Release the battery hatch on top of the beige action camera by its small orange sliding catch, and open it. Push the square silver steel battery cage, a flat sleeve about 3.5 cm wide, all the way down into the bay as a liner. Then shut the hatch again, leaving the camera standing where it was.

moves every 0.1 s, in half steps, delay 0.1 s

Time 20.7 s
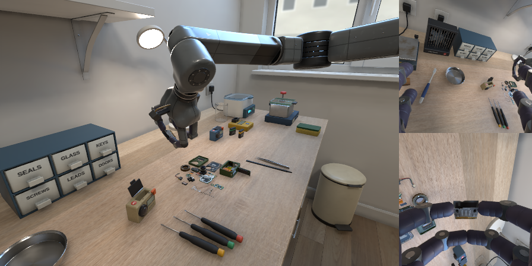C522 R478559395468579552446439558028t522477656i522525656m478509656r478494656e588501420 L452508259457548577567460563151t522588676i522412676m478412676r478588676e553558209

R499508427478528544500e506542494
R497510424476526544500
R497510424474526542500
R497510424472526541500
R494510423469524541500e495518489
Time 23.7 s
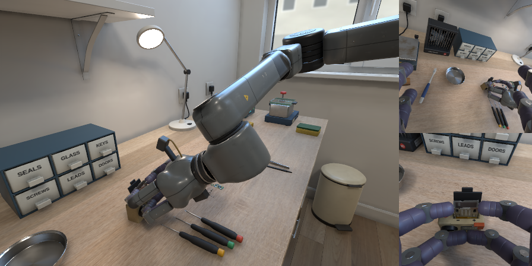C522 R468578347426559531535495593029t522477657i522525656m478509656r478494656e574498407 L452508259457548577567460563151t522588676i522412676m478412676r478588676e553558209

R501510502
R501506502
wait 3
Rt500502499i500497499m500498499r500502499
Rt500501500i500499500m500499500r500501500
Rt500498500i500501500m500502500r500499500
Rt500497500i500503500m500503500r500497500
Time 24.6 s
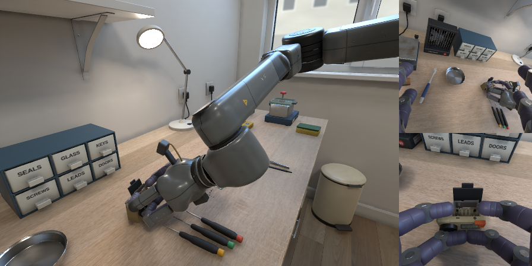C522 R468580347426559531535495593030t522476657i522526657m478509657r478493656e574499407 L452508259457548577567460563151t522588676i522412676m478412676r478588676e553558209

Rt500496499i500504499m500504499r500496499
Rt500494499i500508500m500512499r500488499
Rt500491501i500512510m500520500r500477500
Rt500495499i500507506
Rt500499500i500501500
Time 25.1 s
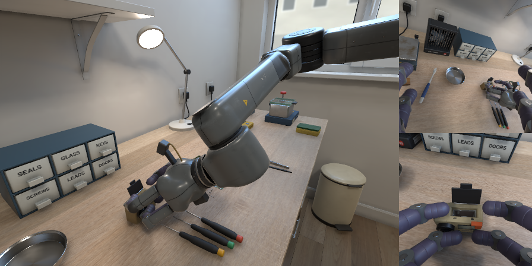C522 R468580347426559531535495593050t522467657i522537662m478525656r478477656e574499407 L452508259457548577567460563151t522588676i522412676m478412676r478588676e553558209

Ri500495493
Ri500495494
Rt500501500
hold
hold
R504494502487500491500
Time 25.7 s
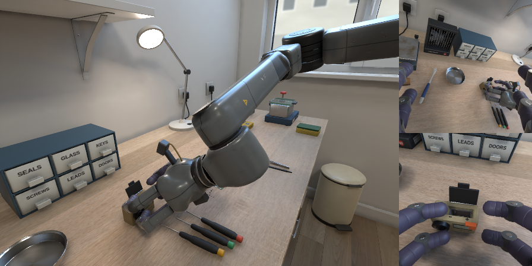C522 R468580347426559531535495593044t522468656i522532656m478532656r478468656e574499407 L452508259457548577567460563151t522588676i522412676m478412676r478588676e553558209

R508490505477500482500
R508488509473498479500
R508492509473498477500
R506494510473496477500
R505496511473494477500
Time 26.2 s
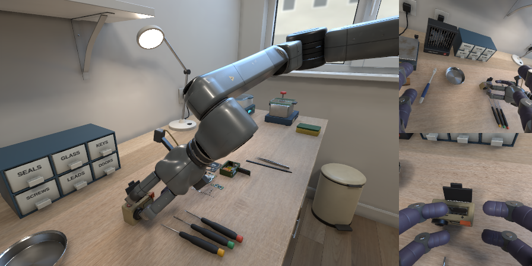C522 R470578348437576517535508593044t522468656i522532656m478532656r478468656e580498414 L452508259457548577567460563151t522588676i522412676m478412676r478588676e553558209

R506500513473494477500
R504502514473494477500
R503502512472494478500
R503504512474494478500
R504508510478496481500
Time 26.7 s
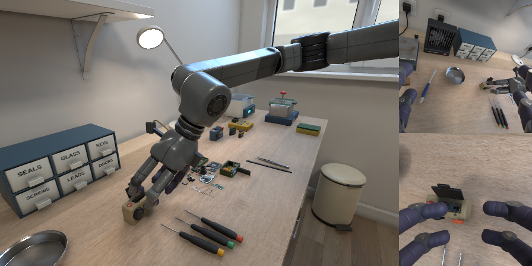C522 R472579350456589493533524591044t522468656i522532656m478532656r478468656e585502418 L452508259457548577567460563151t522588676i522412676m478412676r478588676e553558209

R502510506483496487500
R500516504489496490500
R499518503494498494500
R500514500
hold
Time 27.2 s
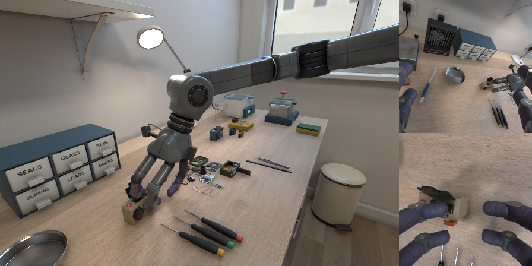C522 R473582351465592481533531589044t522469656i522532656m478532656r478468656e586506417 L452508259457548577567460563151t522588676i522412676m478412676r478588676e553558209

hold
hold
R500494496500510500500
R501486490500518500500t501500501
R499478487502520499500
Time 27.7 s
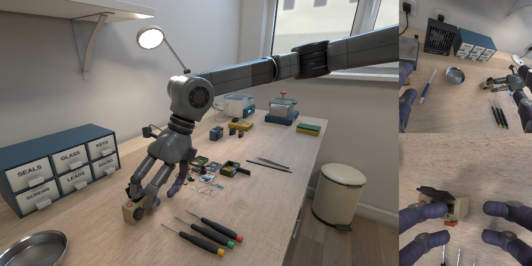C522 R473581350463592483539532586044t522468656i522532656m478532656r478468656e586505417 L452508259457548577567460563151t522588676i522412676m478412676r478588676e553558209

R497474488502520499500
R494468494
R487462506
R475466516
R466480521
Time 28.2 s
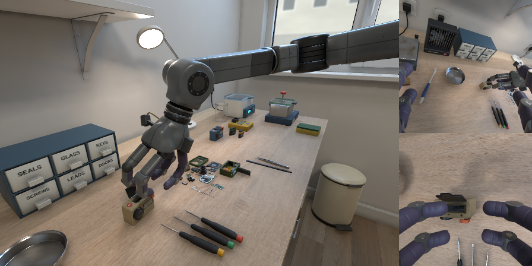C522 R469572350463592487547531583044t523468656i522532656m478532656r478468656e583501416 L452508259457548577567460563151t522588676i522412676m478412676r478588676e553558209

R463498521
R470512516
R486516509
R502514499
R517510489
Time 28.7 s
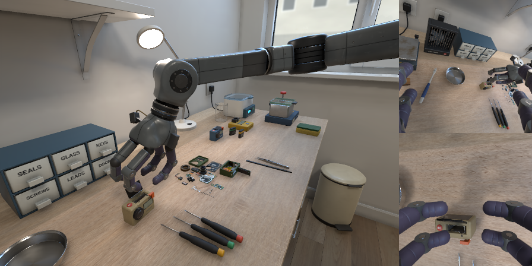C522 R464574353463592487547531583044t523468656i522532656m478532656r478468656e580502413 L452508259457548576567460563151t522588676i522412676m478412676r478588676e553558209

R526504486
R528500485
R528502485
R528508485
R526512486
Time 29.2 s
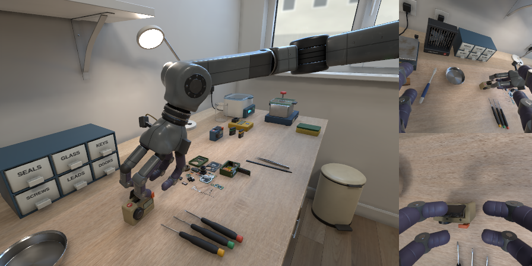C522 R471576349462592487547531583044t523468656i522532656m478532656r478468656e584502416 L452508259457548577567460563151t522588676i522412676m478412676r478588676e553558209

R521516489
R514520491
R507520496
R502516499
R500508500
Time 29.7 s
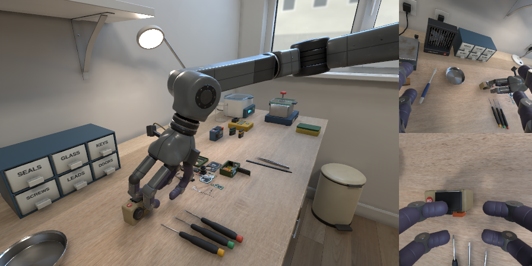C522 R474580347462592487547531583044t523469656i522532656m478532656r478468656e585504417 L452508259457548577567460563151t522588676i522412676m478412676r478588676e553558209

R500500500
R502486496508502495500t499500500
R502470492517502489500
R499460484520500487500
R501460478524500485500
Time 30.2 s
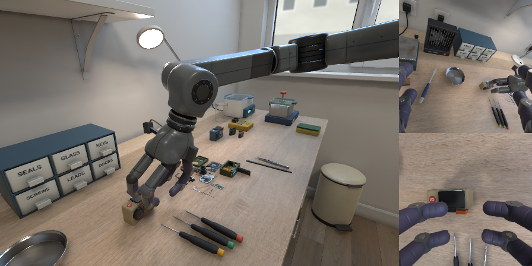C522 R475575346468595496549520585044t522469656i522532656m478532656r478468656e579499413 L452508259457548576567460563151t522588676i522412676m478412676r478588676e553558209

R499466479525500487500
R497476483523500488500
R499488491514500491500
R501496497
hold
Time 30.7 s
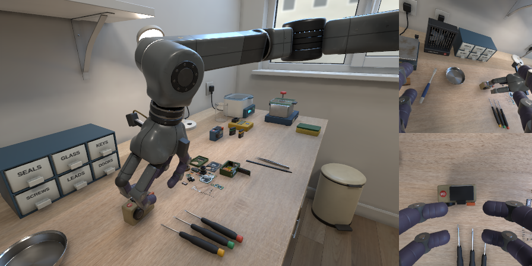C522 R475570343477597511550502587044t522469656i522532656m478532656r478468656e570492404 L452508259457548577566459563151t522588676i522412676m478412676r478588676e553558209

hold
hold
Rt500493507i500506507m500506507r500494507
Rt500480515i500523517m500523517r500477517
Rt500461519i500543519m500543519r500458519
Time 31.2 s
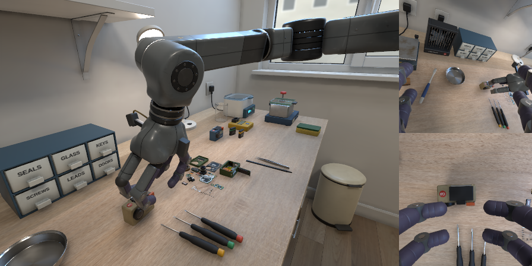C522 R475570343477597511550502587060t522460664i522540664m478540665r478460664e570492404 L452508259457548577567460563151t522588676i522412676m478412676r478588676e553558209

Rt500454513i500546512m500547512r500454512
Rt500467504
Rt501483499i500515499m500514499r500485499
hold
hold
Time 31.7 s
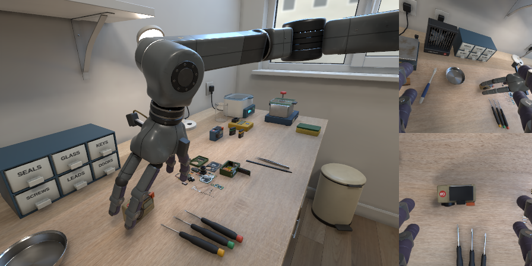C522 R475570343477597511550502587151t522414676i522587676m478587676r478414676e570492404 L452508259457548577567460563151t522588676i522412676m478412676r478588676e553558209

Rt500499500m500501500r500499500
Rt500507500i500495500m500496500r500504500
R497500495503504498500t500513500i500488500m500488500r500512500
R495500492507506496500i500488500r500512500
R495500489508506495500t500508500i500488500m500490500r500511500
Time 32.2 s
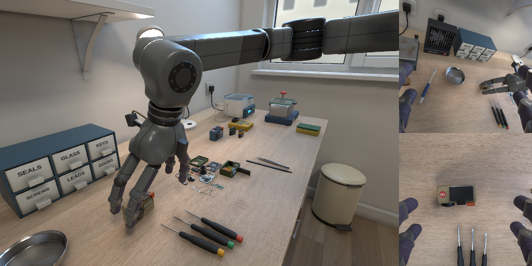C522 R474570342479597514552499586133t522424676i522577676m478577676r478423676e569492401 L452508259457548576567460563151t522588676i522412676m478412676r478588676e553558209

R495500489508506495500t500505500i500488500m500489500r500511500
R496500490507506496500t500504500i500488500m500489500r500512500
R496500490507506496500t500505500i500488500m500489500r500511500
R496502490507506496500t500507500i500488500m500489500r500511500
R495502492505506497500t500508500i500488500m500489500r500512500
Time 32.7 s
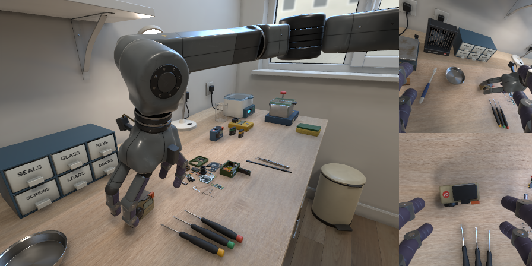C522 R473571340484596522556491582107t522433676i522559676m478561676r478439676e564491393 L452508259457548576567460563151t522588676i522412676m478412676r478588676e553558209

R497502495505506497500t500509500i500489500m500489500r500512500
R498500497t500509500i500495500m500491500r500505500
R500500496504502500500t500509500i500496500m500496500r500505500
R498500497504502500500t500509500m500497500
R498502497502502499500t500499500i500495500m500495500r500505500
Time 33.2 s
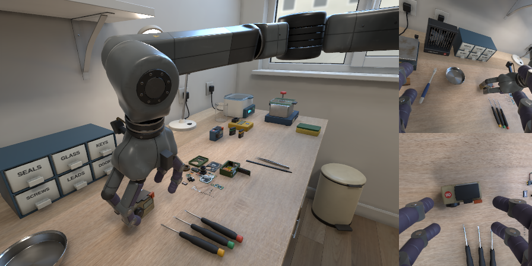C522 R472571338487596526559487580083t522447676i522549676m478550676r478451676e561491389 L452508259457548576567460563151t522588676i522412676m478412676r478588676e553558209

Rt500510499i500481497m500480497r500519497
R500504500t500502500i500497500m500497500r500503500
R500508500t500514498i500488498m500488498r500512498
R502512499t500499500i500511501m500510501r500490501
R502512499i500509501
